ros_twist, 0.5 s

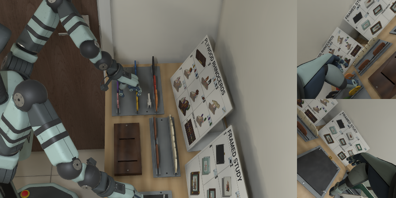R 455 -308 258, 0 0 -100, 100 0 0, 81, tips 13 -10 103, 18 89 104, 3 90 105, -11 90 102. L 493 149 243, -1 0 -100, -100 0 1, 30, tips 13 -10 105, 13 -68 105, 5 -36 63, -9 -34 56. Base. Camera 473 -968 1522, 5 65 -76, 100 -7 1

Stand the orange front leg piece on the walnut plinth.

right_twist: {linear: {x: 0.000, y: 0.001, z: 0.000}, angular: {x: 0.00, y: 0.00, z: 0.00}}
right_gripper: {position: 0.081}
right_thumb: {thumb_x: 0.000, thumb_y: 0.000, thumb_z: 0.000}
right_index: {index_x: 0.000, index_y: 0.000, index_z: 0.000}
right_middle: {middle_x: 0.000, middle_y: 0.000, middle_z: 0.000}
right_ring: {ring_x: 0.000, ring_y: 0.000, ring_z: 0.000}
left_twist: {linear: {x: 0.132, y: 0.154, z: -0.125}, angular: {x: 0.00, y: -0.01, z: 0.00}}
left_gripper: {position: 0.012}
left_thumb: {thumb_x: 0.000, thumb_y: -0.015, thumb_z: 0.000}
left_index: {index_x: 0.000, index_y: 0.020, index_z: 0.000}
left_middle: {middle_x: 0.000, middle_y: 0.000, middle_z: 0.000}
left_ring: {ring_x: 0.000, ring_y: 0.000, ring_z: 0.000}
cmd_vel: {linear: {x: 0.000, y: 0.000}, angular: {z: 0.000}}
